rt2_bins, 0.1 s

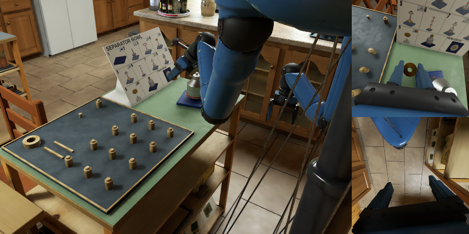R 361 -302 879, -2 1 -100, 75 66 -1, 94. L 635 105 1057, 54 34 -77, 53 -85 0, 35. Base. Camera -429 647 1579, 75 -40 -53, -45 -89 2

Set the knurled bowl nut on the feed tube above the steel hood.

0 128 128 128 128 128 128 0 132 109 130 128 126 121 185 128 128 128
